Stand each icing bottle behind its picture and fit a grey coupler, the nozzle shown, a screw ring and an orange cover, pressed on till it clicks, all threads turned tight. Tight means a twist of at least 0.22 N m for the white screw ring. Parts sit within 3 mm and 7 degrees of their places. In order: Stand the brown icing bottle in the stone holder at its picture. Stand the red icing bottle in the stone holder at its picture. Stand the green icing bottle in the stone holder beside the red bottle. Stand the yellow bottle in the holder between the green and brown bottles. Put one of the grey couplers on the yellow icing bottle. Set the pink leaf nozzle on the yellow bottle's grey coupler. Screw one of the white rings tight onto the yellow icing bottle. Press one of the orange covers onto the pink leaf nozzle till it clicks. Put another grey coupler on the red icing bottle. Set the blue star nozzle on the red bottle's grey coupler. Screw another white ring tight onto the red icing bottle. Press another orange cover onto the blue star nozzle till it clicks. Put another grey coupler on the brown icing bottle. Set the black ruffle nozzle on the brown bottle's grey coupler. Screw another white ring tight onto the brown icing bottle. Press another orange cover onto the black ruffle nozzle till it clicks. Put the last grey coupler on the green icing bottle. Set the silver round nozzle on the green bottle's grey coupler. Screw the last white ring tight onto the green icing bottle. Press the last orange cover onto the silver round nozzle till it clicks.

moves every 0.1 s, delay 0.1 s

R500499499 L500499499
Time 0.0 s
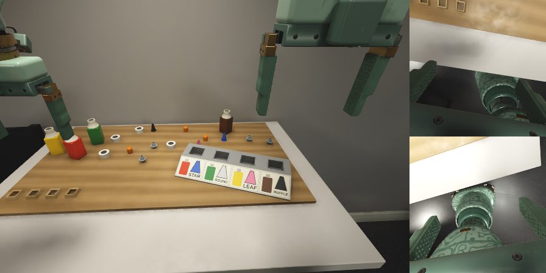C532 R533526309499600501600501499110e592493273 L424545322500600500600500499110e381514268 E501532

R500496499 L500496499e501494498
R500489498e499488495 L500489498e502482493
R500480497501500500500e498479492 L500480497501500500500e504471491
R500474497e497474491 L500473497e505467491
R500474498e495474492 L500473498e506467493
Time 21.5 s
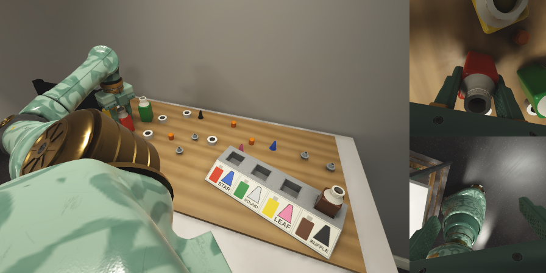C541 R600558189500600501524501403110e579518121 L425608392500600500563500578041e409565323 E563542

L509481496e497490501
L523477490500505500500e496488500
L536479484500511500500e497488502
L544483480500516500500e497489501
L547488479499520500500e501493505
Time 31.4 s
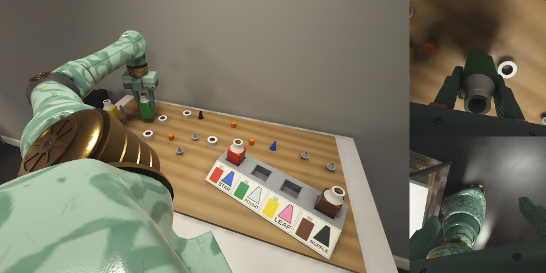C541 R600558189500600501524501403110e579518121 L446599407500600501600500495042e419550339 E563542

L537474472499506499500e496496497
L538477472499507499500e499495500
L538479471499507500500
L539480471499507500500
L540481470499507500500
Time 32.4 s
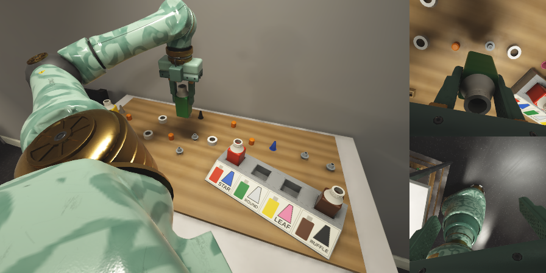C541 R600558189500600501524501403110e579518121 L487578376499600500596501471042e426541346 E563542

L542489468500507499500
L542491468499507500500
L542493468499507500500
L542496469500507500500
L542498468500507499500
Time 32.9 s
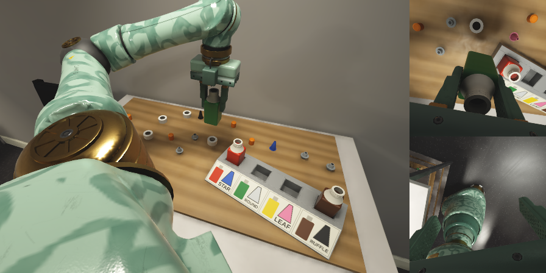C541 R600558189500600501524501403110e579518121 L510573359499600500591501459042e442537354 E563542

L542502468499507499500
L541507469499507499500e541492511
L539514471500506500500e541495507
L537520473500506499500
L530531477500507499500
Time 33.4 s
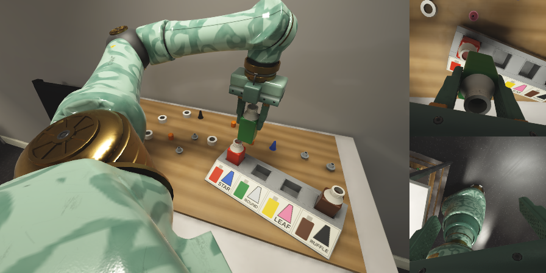C541 R600558189500600501524501403110e579518121 L532578342499600500586501449042e464535359 E563542

L522538483500507499500
L513536490500506500500
L506528496500504500500
L501516499500502499500
hold
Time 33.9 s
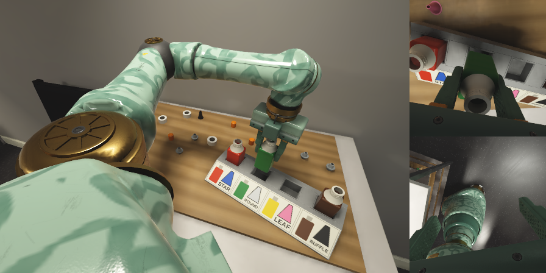C541 R600558189500600501524501403110e579518121 L540595335499600500580501440042e472541360 E563542

hold
hold
L499502499500501500500
L498506498500502500500
L498510498
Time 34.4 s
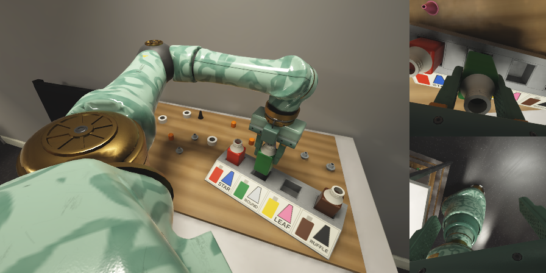C541 R600558189500600501524501403110e579518121 L540596335500600500579500439042e471542360 E563542

L499513499
L499517499
L499518500
L499515500
L500509500
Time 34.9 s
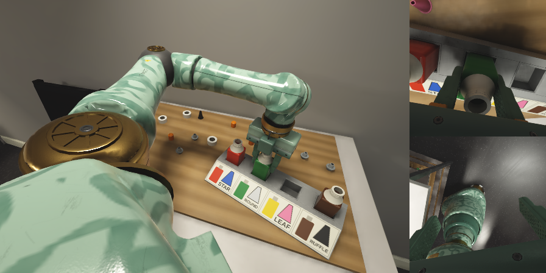C541 R600558189500600501524501403110e579518121 L540605335500600500579500439041e471545359 E563542

L500504500
hold
hold
L499500500500500500515
hold
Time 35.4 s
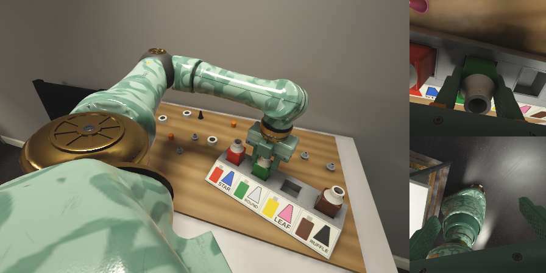C541 R600558189500600501524501403110e579518121 L540606335501600500579500439043e471546360 E563542

L499499499
hold
L500499500
hold
hold
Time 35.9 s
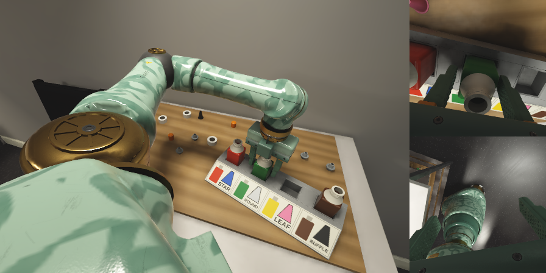C541 R600558189500600501524501403110e579518121 L540606335500600500579500439056e471546359 E563542

hold
L500487499500500500506
L499473500
L494461503
L488454506
L478457511500499501500
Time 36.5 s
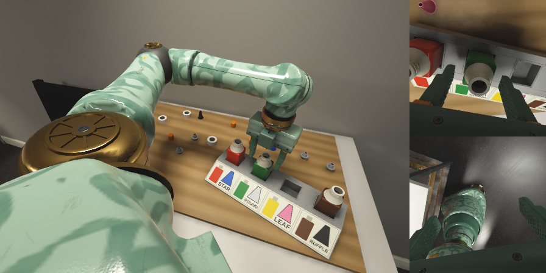C541 R600558189500600501524501403110e579518121 L538594336501600500579500439062e468540360 E563542

L467464517500497501500
L460472521500495500500
L456477523500494500500
L454482524500494501500
L454486524500494501500
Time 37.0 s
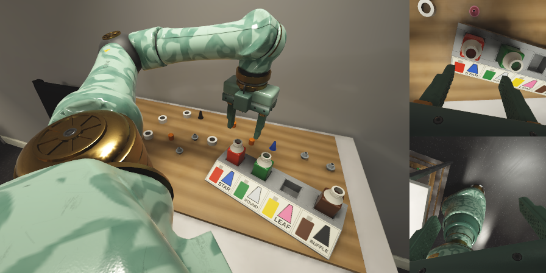C541 R600558189500600501524501403110e579518121 L519577346501600500583499445062e446537356 E563542

L453488525500493501500
L452490526500493501500
L452493526500494501500
L452495525500494501500
L452496525500493501500
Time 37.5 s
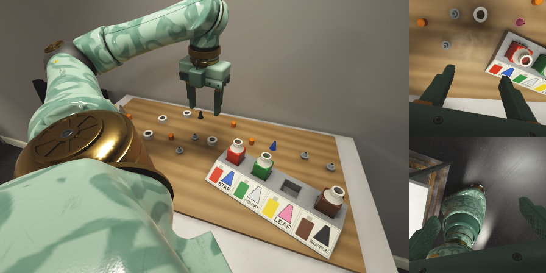C541 R600558189500600501524501403110e579518121 L494572360501600500589499455062e424539345 E563542

L451497525500493501500e470495475
L451498526500494501500e472488474
L451499526500494501500e478489477
L451500525501494501500
L452502525501493500500
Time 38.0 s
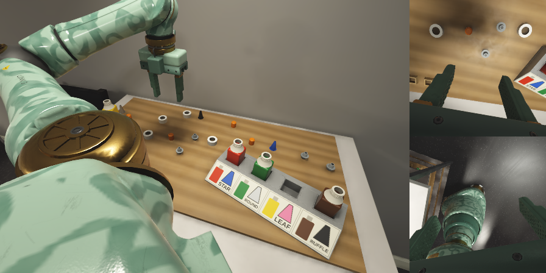C541 R600558189500600501524501403110e579518121 L469570373500600499594499466062e411536332 E563542

L452504525500493500500
L452505525500494501500
L453506525501494501500
L453507525501493501500
L453509525500493500500
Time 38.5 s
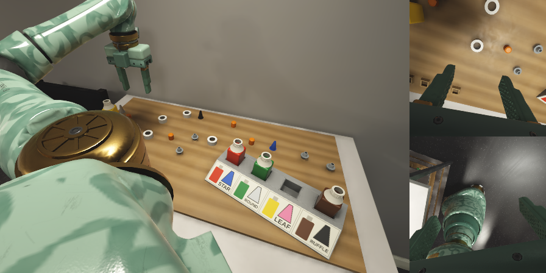C541 R600558189500600501524501403110e579518121 L443573387500600500597499477062e407538327 E563542

L454511525500494500500e504512506
L455515525501494501500e506515508
L456518524501494501500e508515509
L458522523500494501500e512515513
L462527521500494501500
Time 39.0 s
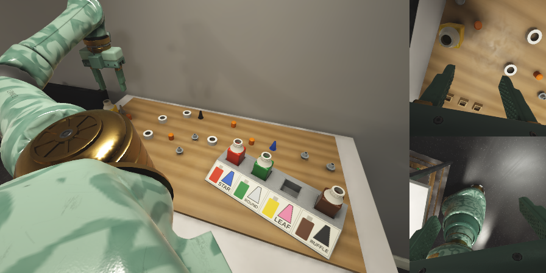C541 R600558189500600501524501403110e579518121 L418581400501600499599499489062e411545332 E563542

L473529515501495501500
L485525508501496501500
L495514504
L499505502501499501500
hold
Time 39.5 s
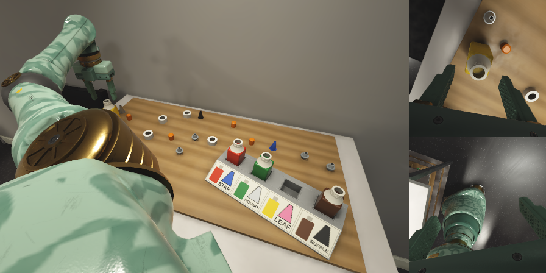C541 R600558189500600501524501403110e579518121 L408592406501600499600499496062e414549335 E563542

hold
L501511500
L501524500500501500500
L501529500
L501528500e502514498
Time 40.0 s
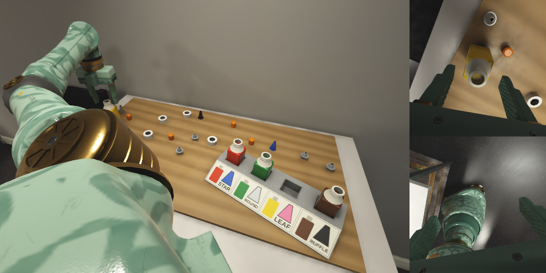C541 R600558189500600501524501403110e579518121 L408599406500600500600500495062e414552334 E563542

L500522499
L500515499
L500507500
L500502500
hold
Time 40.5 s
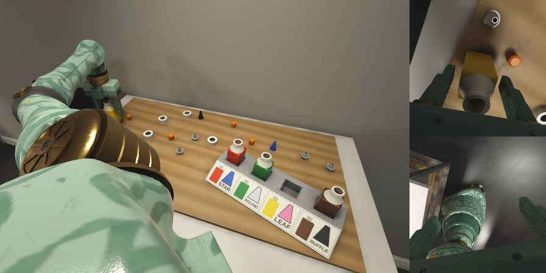C541 R600558189500600501524501403110e579518121 L409608406500600500600500495062e414555334 E563542

hold
L499499500500500500476
hold
hold
hold
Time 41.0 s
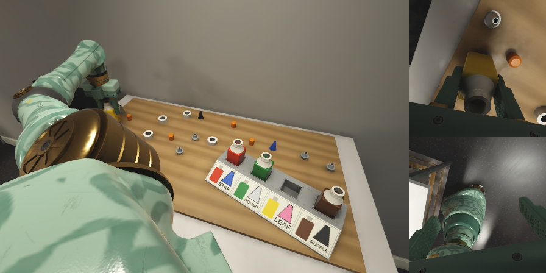C541 R600558189500600501524501403110e579518121 L409608406500600500600500495041e414555334 E563542

hold
L500499500500500500496
hold
hold
hold
L500499499
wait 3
L503486499
L507473496
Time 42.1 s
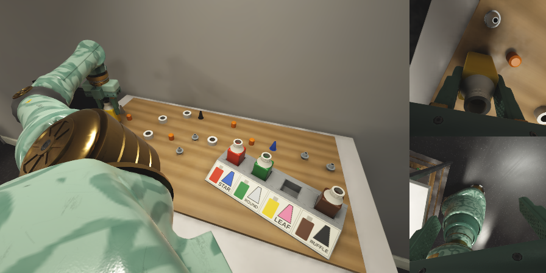C541 R600558189500600501524501403110e579518121 L409606406500600500600500495041e414555333 E563542

L517465490500501500500
L528463484500502500500
L536464480500504500500e488489489
Re500499501 L539468477499505500500e491488490
L541473476499505499500e492484492
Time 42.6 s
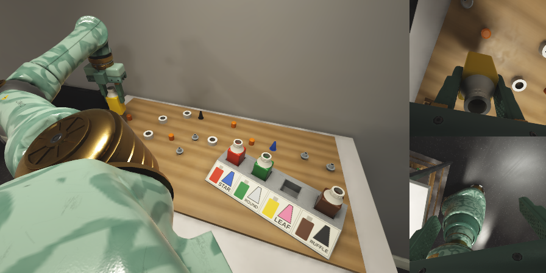C541 R600559189500600501524501403110e579518121 L424588397499600501600501490041e408548328 E563542

L543476476499505499500e494482494
L544477475499505499500e497485497
L545479475499505499500
L546481475500505499500
L546482475500505500500e504484506
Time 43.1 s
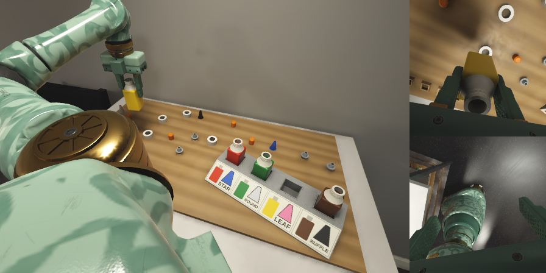C541 R600558189500600501524501403110e579518121 L447576384500600501598501481041e406538326 E563542

L545483474499505500500e507485509
L546484474499505499500e510487512
L547486474499505499500e513489515
L547486474500505499500e517488518
L547488474500505499500e521491521
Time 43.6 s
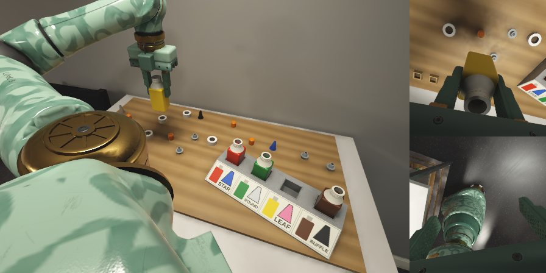C541 R600558189500600501524501403110e579518121 L472568370499600501596501472041e412532333 E563542

L548489474499505499500e523494523
L548491474499505499500e529497526
L548492474500505500500e533502528
L549493473500505500500e540507530
L547494474500505499500e546514529
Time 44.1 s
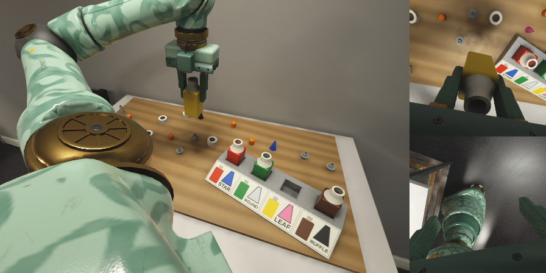C541 R600558189500600501524501403110e579518121 L498564356499600501593501463041e430531348 E563542

L536497480
L524499487499502499500
L517499490499502499500
Re499500500 L517499490500502500500e520502507
L518499489500502500500e520498507
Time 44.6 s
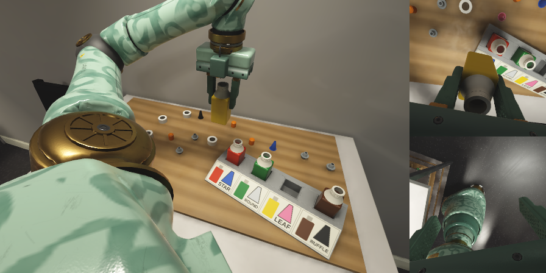C541 R600558189500600501524501403110e579518121 L512563348500600500591500459041e446537356 E563542

Re499499500 L526498485500503500500e527497508
L536502479500504500500e538497510
L545504476500504500500e548492508
L547507474500505499500e547492505
L545512474500505499500e547498502
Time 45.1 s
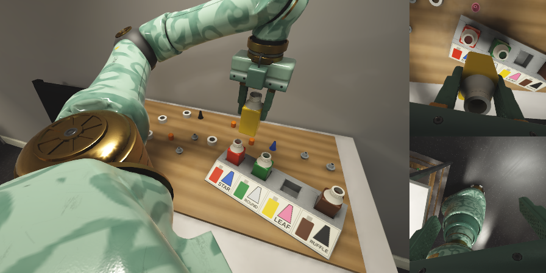C541 R600558189500600501524501403110e579518121 L531565337499600500588501452041e466534359 E563542

L545517474500505499500
L543523476500505499500
L538530478499505499500
L532537482499505499500
L525544486500505499500
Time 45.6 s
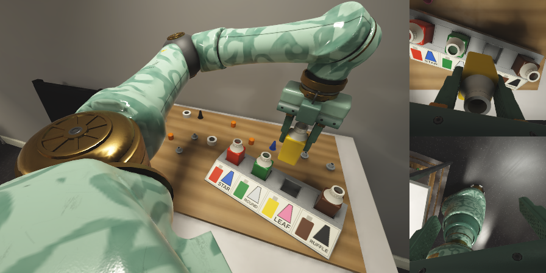C541 R600558189500600501524501403110e579517121 L553579325499600500583501445041e490540357 E563542

L516543491500505499500
L507537495e503529496
L502524498499502499500
L499510499
hold
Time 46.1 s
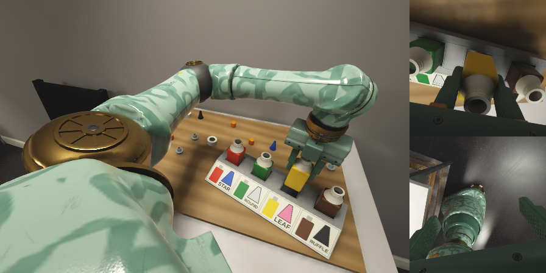C541 R600558189500600501524501403110e579518121 L558595322500600500580500440041e494552355 E563542

hold
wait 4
L499500500
hold
hold
hold
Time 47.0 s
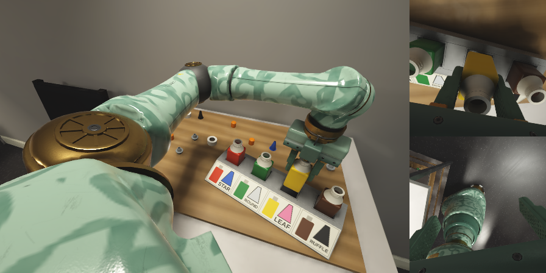C541 R600558189500600501524501403110e579518121 L557595322500600500580500440041e493552355 E563542

L499502498500501500500
L497506496500502500500
L497510497
L499513499
L500516500
L500518500
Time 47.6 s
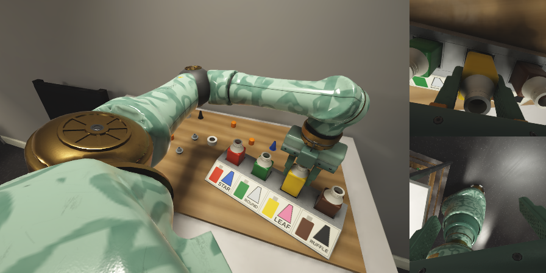C541 R600558189500600501524501403110e579518121 L557601321500600500579500439041e492555355 E563542

L499515500
L499510500
L499504500
hold
hold
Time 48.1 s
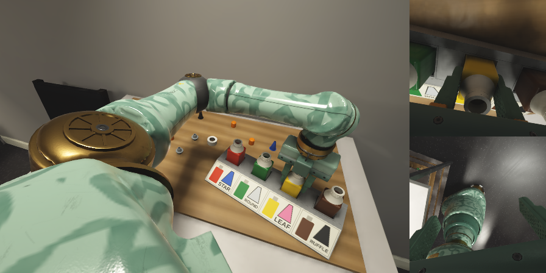C541 R600558189500600501524501403110e579518121 L557606322500600499579499439041e492558355 E563542

L500500500501500500515
L500499500
hold
hold
hold
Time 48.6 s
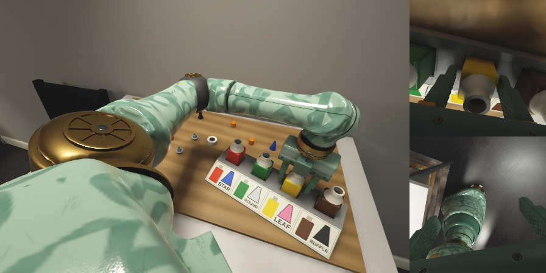C541 R600558189500600501524501403110e579518121 L557606322500600500579500439056e492558354 E563542

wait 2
L499488499
L501477501
L508473511
L515477523500502501500
L522490533499509501500e509501497
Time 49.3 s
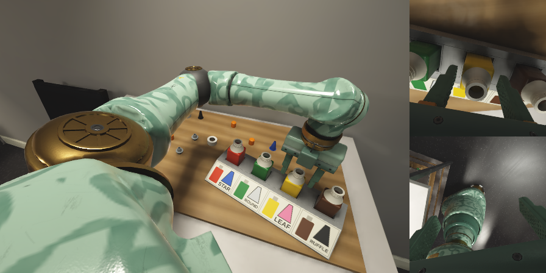C541 R600558189500600501524501403110e579518121 L559597325500600500579500438056e494552355 E563542

L527504540500517500500e513512493
L529513542500526500500e516518490
L528516542500532500500
L528519541501536500500
L526521538501535499500
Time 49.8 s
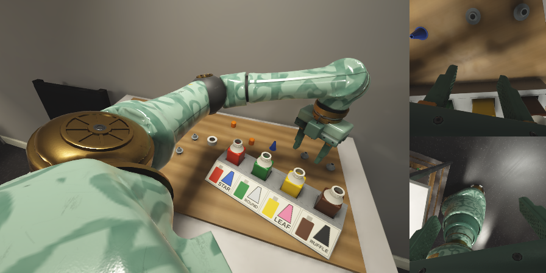C541 R600558189500600501524501403110e579518121 L574601346499600499546499411056e504560349 E563542

L519521529501530499500
L512518519501522499500
L506511510501512499500
hold
L500500500501501500500
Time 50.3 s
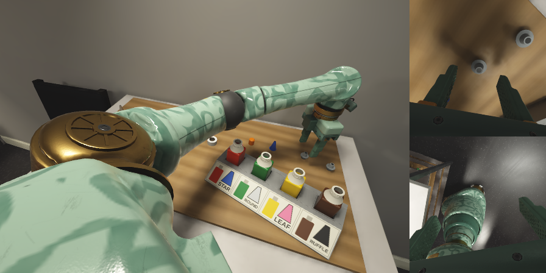C541 R600558189500600501524501403110e579518121 L581610357500600499507499400056e511564344 E563542

L499500500
hold
L500501500501500500476
L500507499
L501514497
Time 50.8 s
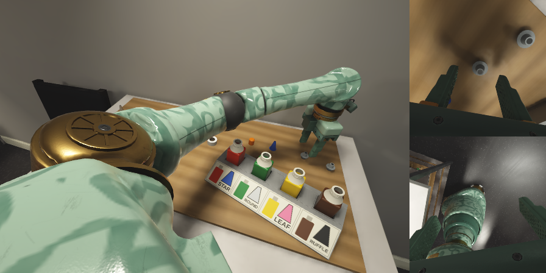C541 R600558189500600501524501403110e579518121 L582610357500600500507500400032e511564344 E563542

L501516498
L500513499
L499507500
hold
hold
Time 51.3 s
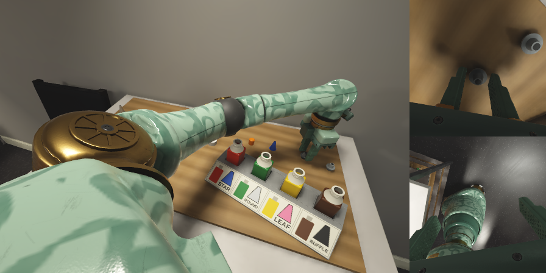C541 R600558189500600501524501403110e579518121 L582617357499600500507500400032e511567343 E563542

hold
L500500499500500499478
hold
hold
hold
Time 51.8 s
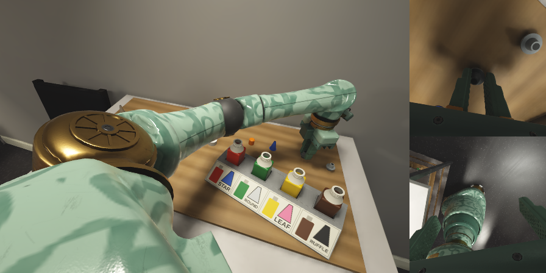C541 R600558189500600501524501403110e579518121 L582617357500600501507500400019e510567343 E563542

hold
hold
L499499500500500500513
L499498500
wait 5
L499499500500500500478
hold
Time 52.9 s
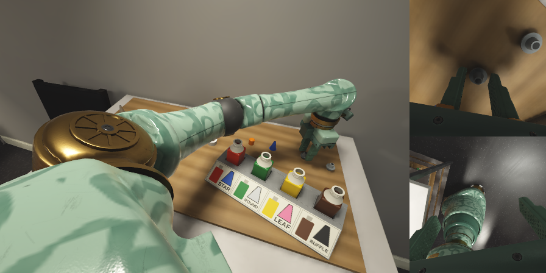C541 R600558189500600501524501403110e579518121 L582616357500600500507500400032e510567343 E563542

hold
hold
hold
L500500500500500500496
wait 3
L498489498
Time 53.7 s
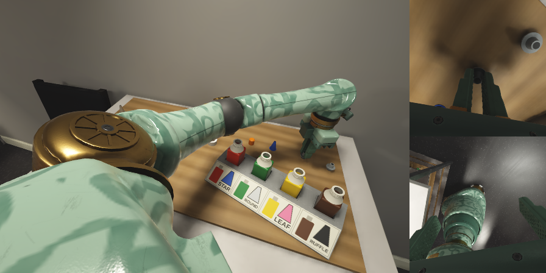C541 R600558189500600501524501403110e579518121 L582616357500600501507500400013e510567343 E563542

L495478494500501500500
L489469484499506500500
L482464474499513501500
L477465469500521501500
L476467466500526501500
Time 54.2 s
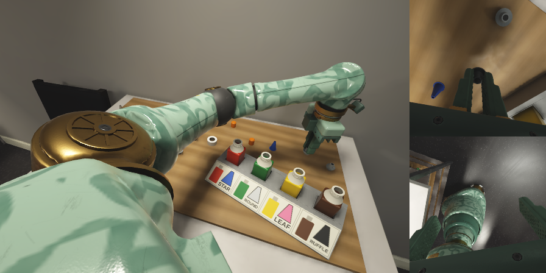C541 R600558189500600501524501403110e579518121 L575600347501600501489501401014e503561349 E563542

L475469464499528501500
L474471463499529501500
L473475461499529501500
L473479462499528502500
L477489469499524502500
